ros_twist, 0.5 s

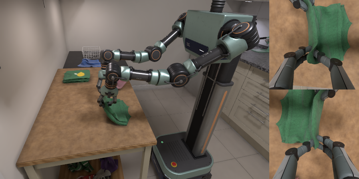R 661 -70 104, 12 26 -96, 98 15 16, 2, tips 0 -6 145, 12 13 148, -12 13 146. L 662 66 105, 12 -26 -96, -97 16 -17, 3, tips 0 5 144, 12 -13 148, -12 -17 145. Base. Camera 728 799 632, -25 -83 -50, -96 26 5

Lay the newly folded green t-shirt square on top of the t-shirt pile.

right_twist: {linear: {x: 0.049, y: 0.001, z: -0.071}, angular: {x: -0.04, y: -0.04, z: 0.00}}
right_gripper: {position: 0.000}
right_thumb: {thumb_x: 0.000, thumb_y: 0.000, thumb_z: 0.000}
right_index: {index_x: 0.000, index_y: 0.000, index_z: 0.000}
right_middle: {middle_x: 0.000, middle_y: 0.000, middle_z: 0.000}
left_twist: {linear: {x: 0.050, y: -0.001, z: -0.070}, angular: {x: 0.04, y: -0.06, z: 0.01}}
left_gripper: {position: 0.000}
left_thumb: {thumb_x: 0.000, thumb_y: 0.000, thumb_z: 0.000}
left_index: {index_x: 0.000, index_y: 0.000, index_z: 0.000}
left_middle: {middle_x: 0.000, middle_y: 0.000, middle_z: 0.000}
cmd_vel: {linear: {x: 0.000, y: 0.000}, angular: {z: 0.000}}
